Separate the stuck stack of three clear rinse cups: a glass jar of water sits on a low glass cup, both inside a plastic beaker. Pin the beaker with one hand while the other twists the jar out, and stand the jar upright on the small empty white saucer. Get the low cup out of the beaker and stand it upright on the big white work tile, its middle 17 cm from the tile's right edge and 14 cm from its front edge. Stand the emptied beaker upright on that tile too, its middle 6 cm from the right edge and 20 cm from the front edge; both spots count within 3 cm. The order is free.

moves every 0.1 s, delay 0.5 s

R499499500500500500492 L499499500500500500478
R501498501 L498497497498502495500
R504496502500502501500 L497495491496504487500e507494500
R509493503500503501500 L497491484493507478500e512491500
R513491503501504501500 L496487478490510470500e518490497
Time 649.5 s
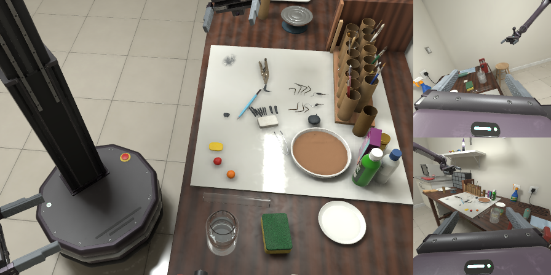C554 R433658321585510552553486416110e328592325 L516643443482510402408533521110e464595520

R516489504501505502500 L496486474487511465500e521489495
R516489504500505502500 L496486473486512463500
R516489504500504502500 L495486474485512463500
R516489504501504502500 L495486475484511463500
R515489504501505501500 L495486475484511463500
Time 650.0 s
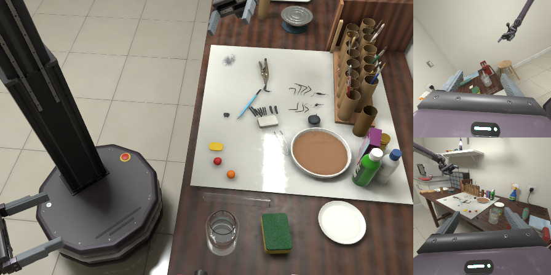C554 R436656322586511549550487415102e328591325 L516640438476507403421556524088e467593520

R515489505500505501500 L496486474483511462500
R515490505501505502500 L495487474482512462500
R515489504501505502500 L496487475482512463500
R515489503500504502500 L496487476481512464500
R514490503500504501500 L496488476481511465500
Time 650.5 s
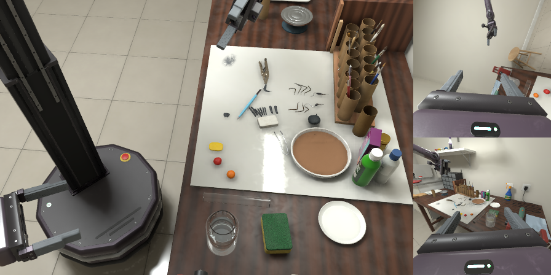C554 R447650324590513541542490410102e327590325 L514632421457506410491599511088e481584516

R512491504501504501500 L496489479483510468500
R509492504501503501500 L496491484486508474500
R508493503500503501500 L497493488489507479500
R507494502500503501500 L497493488490507481500
R508493502500503501500 L497492486488508479500e507512486
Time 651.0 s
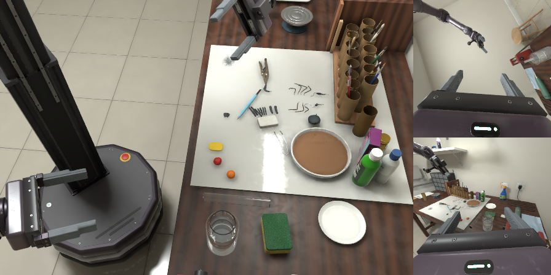C554 R455645326593516534535492407102e328589324 L513626408444511418551583476088e492575510

R510493503500503501500 L496491482485510474500e507517483
R512492504501503501500 L496490480483512470500e509512480
R513490503501504502500 L496489477481513466500
R514489504500505502500 L496488475479515464500
R515489505500505502500 L496488474478517463500
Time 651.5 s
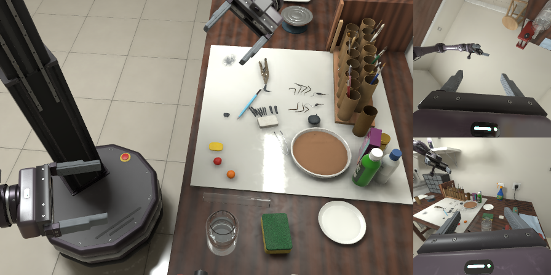C554 R461642328594518528530494405102e329590324 L513622399438519424575543450088e499568504

R515489504501505502500 L498487474478518462500
R515489504501504501500 L498487473478518462500
R515489504501504501500 L498488473479519462500
R514489504501505502500 L498488474480519462500
R514489504500505502500 L499488473480520463500
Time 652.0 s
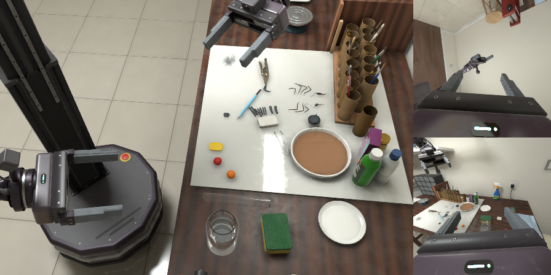C554 R469637330595521521522495403102e332590323 L512617387436533430565476428088e504573494

R515489504500505502500 L499488473481521463500
R515489504501505502500 L500488473482521463500
R515489504501504502500 L500488474484521463500
R515489505500504502500 L500488473485522462500
R514489505500505501500 L500488473486522462500
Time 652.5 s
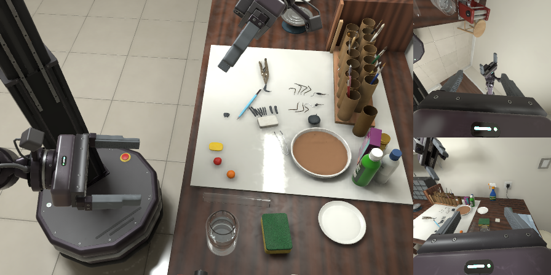C554 R478631332596524513514498401102e337592322 L513611372444552436499422437088e509571482

R514489504501505501500 L500487473487522463500
R515489504501505502500 L500487473489522463500
R514489504500504502500 L500488474491522464500
R511491504500503501500 L500489479494518471500
R507494502500503501500 L500492486496512479500
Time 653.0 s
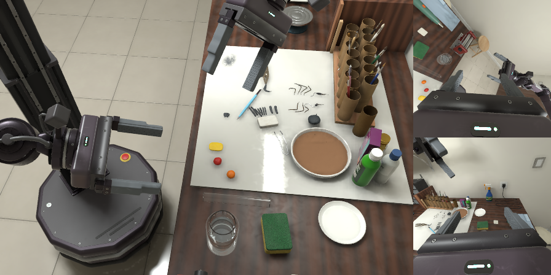C554 R488625335596528504504499400102e347593322 L514605355464570438420442481088e513565468

R503497502 L499495493498506489500
L498498499499502496500
hold
hold
hold
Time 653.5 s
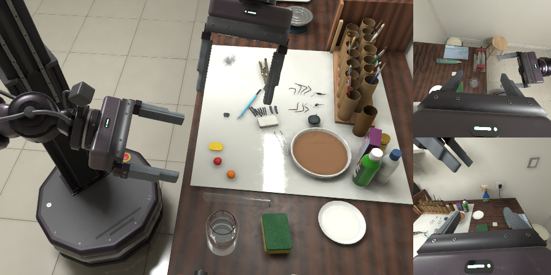C554 R495621337595530498498500400102e353594322 L515599343484576438402493517088e513560459

hold
R498499500 L497499500
R497499500
L497498501
hold
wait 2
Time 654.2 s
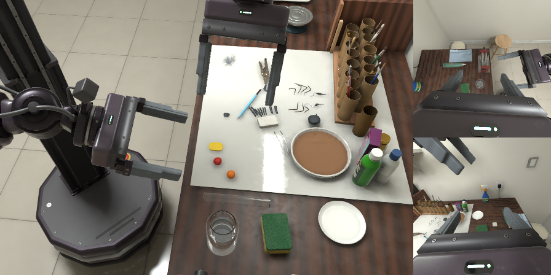C554 R496620337595531497496500400102e355594322 L515599342487577437402500521088e513559458

L499500500
R498502501e502501499 L498503500e500501497
R498506501e502505499 L498507501e500505497
R499510500e502511500 L498509501e500510497
R499512500e502515500 L498512501e500514496
R499516500e502518500 L499516500e500518496
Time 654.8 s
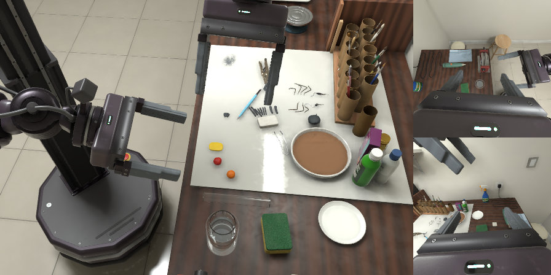C554 R496620337595531497496500400102e354594322 L515599342487577437402500521088e513559458

R498519500e502520500 L499520500e500520496
R498522501e502521500 L498522500e500522497
R498525501e502523501 L498525501e500524497
R499524500e502523501 L498524501e500523497
R499522500e502522501 L498521501e500522497
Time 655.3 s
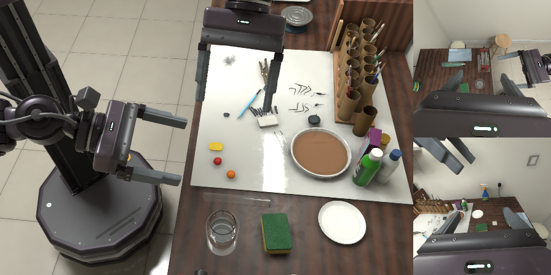C554 R496625337595531497497500400102e355598322 L515603342487577437402500521088e513563459

R499520501e502520500 L498519501e500520496
R498519501e502520500 L499519501e500520496
R498517501e502520500 L499517500e500520496
R499518500e502520500 L498519500e500520496
R499518500e502520500 L498518500e500520496
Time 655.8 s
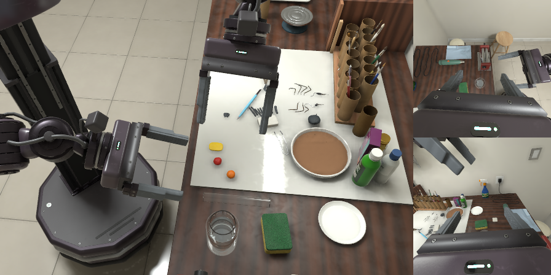C554 R496638337595531497496500400102e355610322 L515617342487577437402500521088e513575459

R498520500e502520500 L498519501e500520497
R498519501e502520500 L498519501e500520497
R499520501e502521500 L499520501e500521497
R499519500e502521500 L499519501e500521496
R499520500e502521500 L499520500e500521496
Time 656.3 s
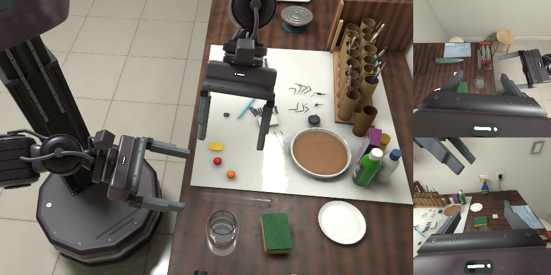C554 R496649337595531497496500400102e355621322 L515628342487577437402500521088e513587459

R498519500e502521500 L498520500e500521496
R498521501e502522500 L498521501e500522497
R499521500e502522500 L498521501e500522497
R499520500e502522500 L498520501e500522496
R499520500e502521500 L499520500e500521496
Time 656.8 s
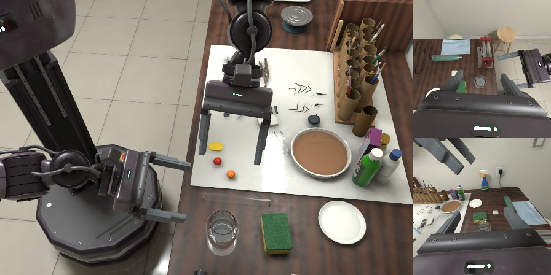C554 R496661337595531497497500400102e355633322 L515639342487577437402500521088e513598459

R498521501e502521500 L499521500e500521496
R499521501e502522501 L498521500e500522497
R499519500e502521500 L498519501e500521497
R499520500e502521500 L499520501e500521497
R498520501e501521500 L499520501e500521497
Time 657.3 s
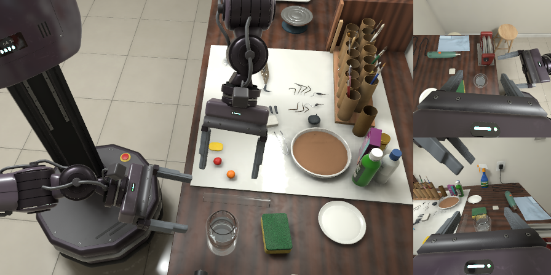C554 R496672337595531497497500400102e355644322 L515651342487577437402500521088e513610459

R499519501e501521500 L499519500e500521496
R499519500e502521500 L498519500e500521496
R499521500e502521500 L498521500e500521497
R499521500e501522500 L499521501e500522497
R499521500e501522501 L499520501e500522497
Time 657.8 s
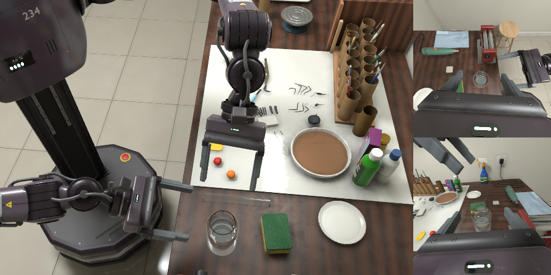C554 R496684337595531497496500400102e355656322 L515663342487577437402500521088e513622459

R499519501e501520500 L499519501e500520497
R498518501e501519500 L498518500e500519497
R498516501e501519500 L498516500e500519497
R499513500e501518499 L498513500e500518496
R499510500e502514499 L499510501e500514496
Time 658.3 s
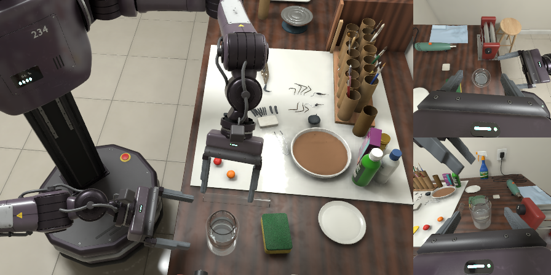C554 R496696337595531497496500400102e355668322 L515674342487577437402500521088e513633458

R499506500e502509500 L499506501e500509497
R499502500 L499502501
hold
hold
hold
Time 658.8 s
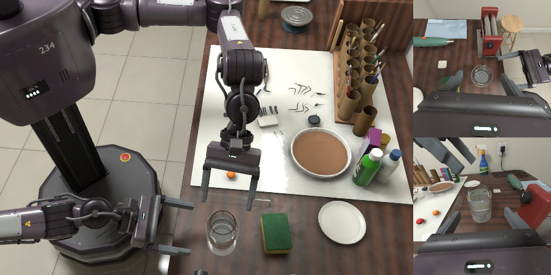C554 R496706337595531497497500400102e355680322 L515685342487577437402500521088e513645458

R509504501 L498507497
R519507501 L497513495
R527509502 L497518493
R530510501 L497520492
R531510502 L496522492
R529509502501500500500 L495520492
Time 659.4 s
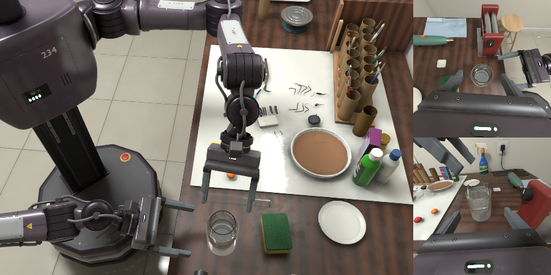C554 R496708337595531497496500400102e355681322 L515686342487577437402500521088e513646458

R522507502 L496515494500500500500
R514504501 L497510497
R505501500 L498504499
R500500500 L498501500
hold
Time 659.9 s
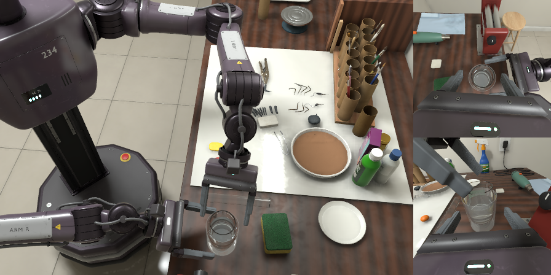C554 R511713337595531497497500400102e369684326 L514696338487577437402500521088e513650455

hold
R499499500500500500468 L499499500500500500469
hold
hold
hold
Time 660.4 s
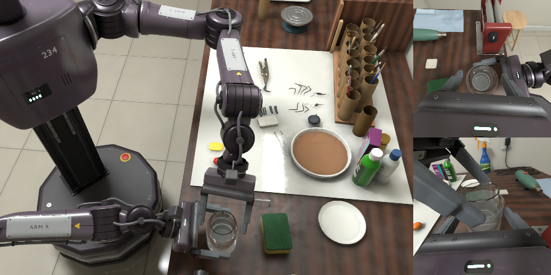C554 R518715338595531497497501400102e377684329 L513701336487577437402500521088e513652454

hold
hold
hold
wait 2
R498499501499500500493
R498499501499500500504
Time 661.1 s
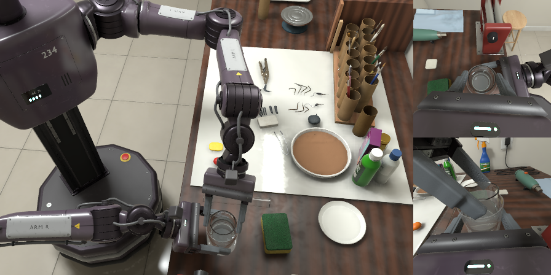C554 R518715338595531497497501400076e377684329 L513701336487577437402500521065e513652454

R499500501500500500500
hold
hold
hold
hold
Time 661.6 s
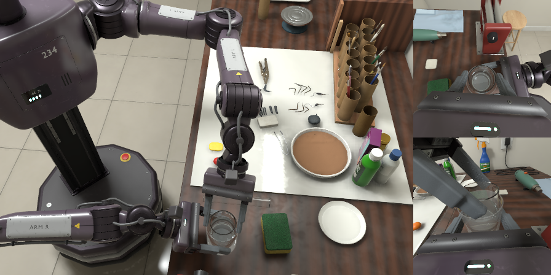C554 R518715338595531497496500400075e377684329 L513701336486577437402500521065e513652454

hold
L499499500500494500500
L499499500500488500500
L500498501500485500500
L500496500500483500500
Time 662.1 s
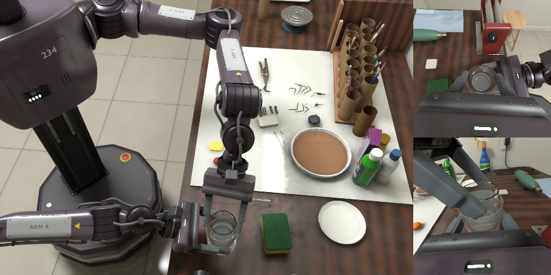C554 R518715338595531497496501400075e377684329 L513701336487577437402500521065e513652454

R498499500 L500493500500482500500
L500490500500483500500
L499486500500484500500
L499481500499486500500
L499475500500490500500
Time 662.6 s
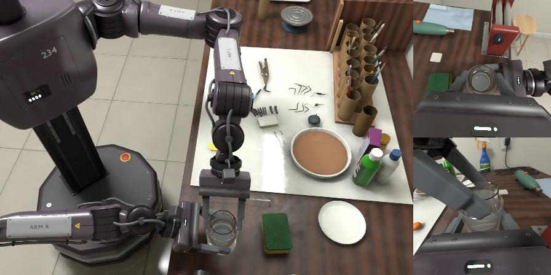C554 R518715338595531497497500400075e377684329 L513701336498577436400500503065e513653455

R499499500 L499469501500494500500
L499462500
L501461501500499500500
L512466502500497500500
R499498500 L524475503500494500500
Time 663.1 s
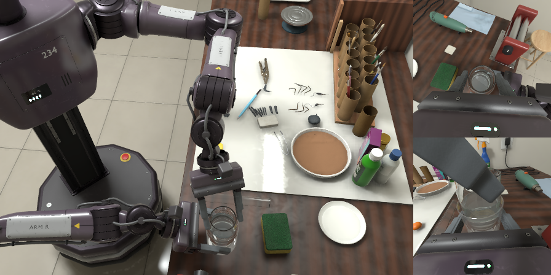C554 R518715338595531497497501400075e377684328 L514694336517577438404500473065e513651452

R499491500 L537489506500491500500
R500481501 L545501508500489499500
R502471505 L549506508500488499500
R505467512500498500500 L548506508500488500500
R514477526500496500500 L548506508499488500500
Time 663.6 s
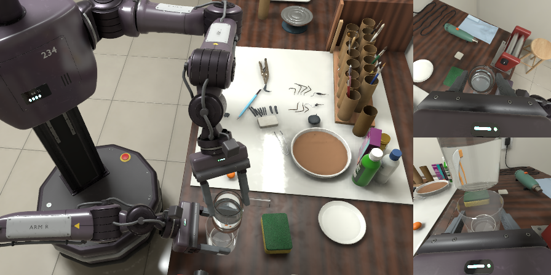C554 R518715338595531497497501400075e377684329 L518676337521577440406500466065e513644449

R523490539500495499500 L548506509500488499500
R527497546500494499500 L549506509500488499500
R526498547500493500500 L548505508500488499500
R525498547500493500500 L547505508500488500500
R525498546500494499500 L546505508500488500500
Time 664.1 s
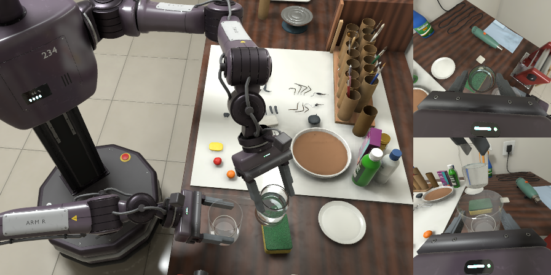C554 R520703342595531499498500400075e378680327 L544678341533577446415499447065e513643450

R526498546500494500500 L545506508499489499500
R525499545500494500500 L542509507499490499500
R522505540500494500500 L536516507500491499500
R517512532500496500500 L526523505500493499500
R508519518500498499500 L513530502500496499500
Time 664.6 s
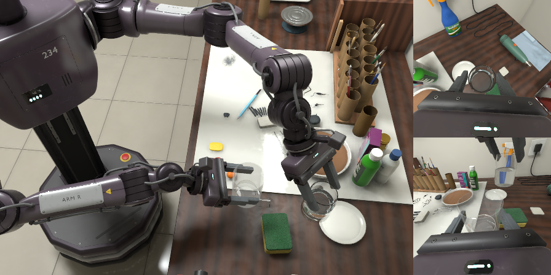C554 R535702367595531510511501401075e394679336 L572682346545577455429500429065e512642446

R501522506 L503532501
R498517500 L498526500
R497509500500500500500 L497518501
R497503500 L497508501
R498500500 L497501501
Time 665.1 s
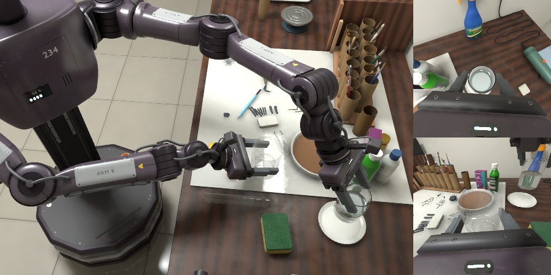C554 R548708389593531519520500402075e410678353 L593695350552577463442500418065e509645435

hold
hold
hold
hold
hold
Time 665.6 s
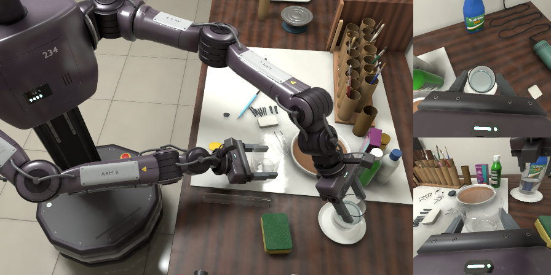C554 R548713389593531520521501402075e410680355 L593704350552577463442500418065e509649435

L497497502
hold
hold
L497498500
hold
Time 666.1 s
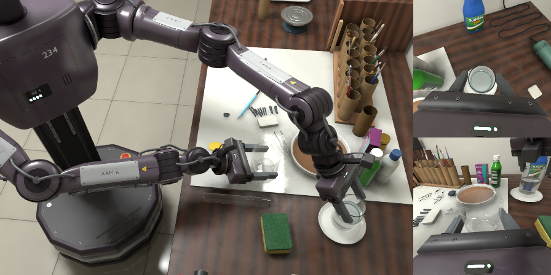C554 R548713389593531520520501402075e410680355 L593704350552577463442500418065e509649435

R498500500500500500524 L497501501
L497507501
L498510501
L498508501
L497504501
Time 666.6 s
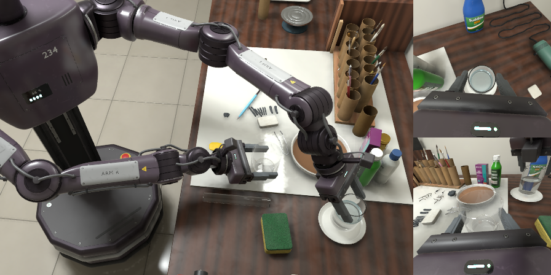C554 R548713389593531520520501402075e410680355 L593704350552577463442500418065e509649435

L497501501
L497500501
hold
hold
hold
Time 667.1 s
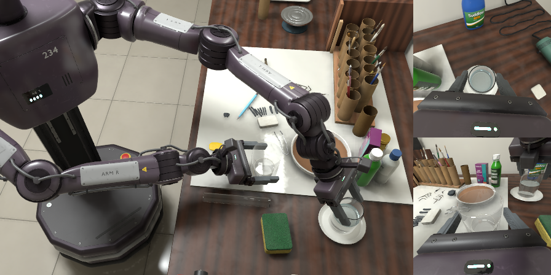C554 R548714389593531520520501402099e410680355 L593708350552577463442500418065e509651435

hold
hold
R499498500
hold
hold
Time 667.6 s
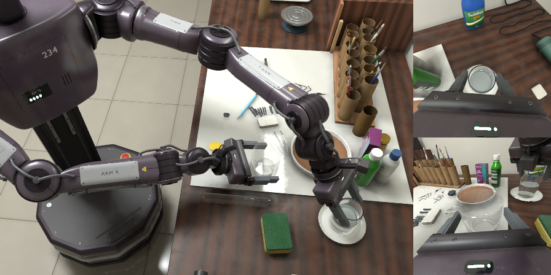C554 R547714389593531520520501402099e410680355 L592709350553577463442500418065e509651435

hold
L498498501500500500500
hold
hold
hold
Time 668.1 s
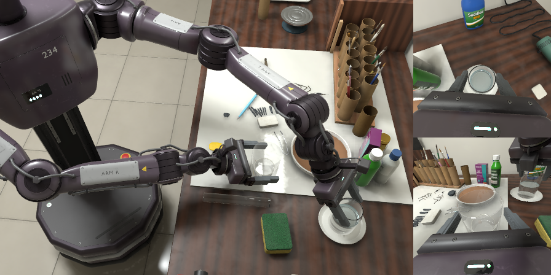C554 R548713389593531520520501402099e410680355 L592709350553577463442500418065e509651435

R498498500
hold
hold
hold
R491495499 L498498501500500500527
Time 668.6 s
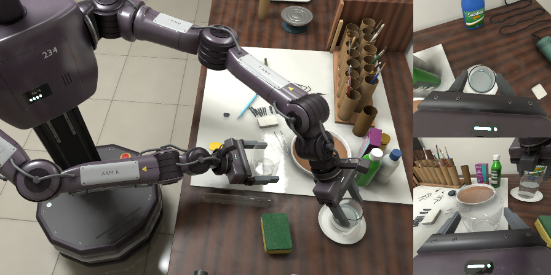C554 R548713389593531520521501402099e410680355 L592709350553577463442500418065e509651435

R484491498
R475486495
R469483494
R465481491499500502500
R463481489499500504500
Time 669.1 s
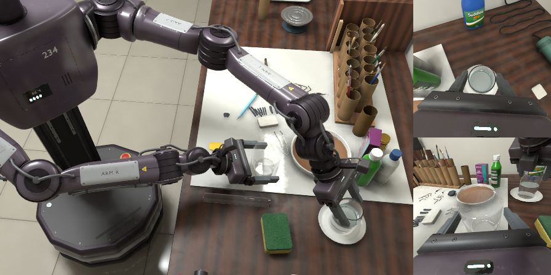C554 R547713389593531520521501402099e410680355 L592709350552577463442500418065e509651435

R461480486499500505500
R459481484499499507500 L497498502
R458480482499499508500 L495492504
R457481482499500509500 L492484506500499500500
R457481483498500509500 L488475508
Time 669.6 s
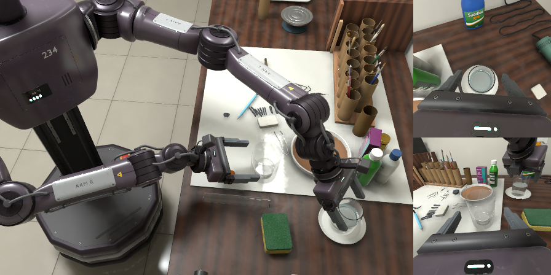C554 R530704384592534519520500402099e396680338 L592708350552577463442500418092e509651435

R457481483498500508500 L484470511500501501500
R457480482498500508500 L477474518503502503500
R457480482499500509500 L469481524505504506500
R458481482499500509500 L464487527506505507500
R459482483499500509500 L465491528507505507500
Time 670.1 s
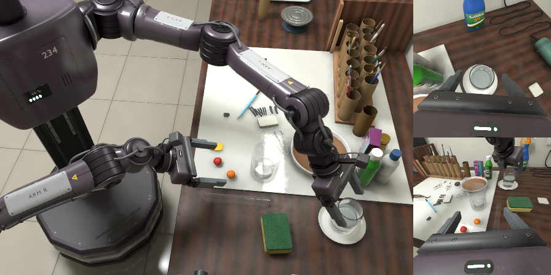C554 R508694374586547518520500402099e382673325 L590702352553577464443500418092e511649440

R466484486499499507500 L477495518505503505500
R475489490499499505500
R487495494500500503500
L499500500
hold
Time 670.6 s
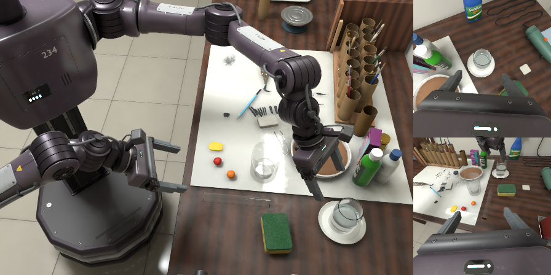C554 R487685365579559516520500402099e371665318 L576693363544583466438501422092e513646451

hold
R498499501 L482500513503502503460
Re500502500 L466502525506505507460e501493517
L462503531507506508460e500486522
L462503531507505508500e500485519
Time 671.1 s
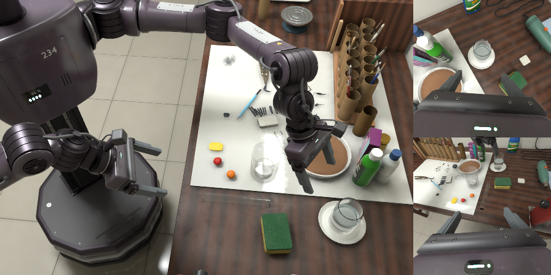C554 R479681361575564516521501402099e365660315 L572693365541586468436501423092e513645454

L461504531508505508460e499484517
L462503529508505508460e497479518
L469503525506504507461e497482513
L478502519504503505500e497486509
R499498500 L487501510503502503500
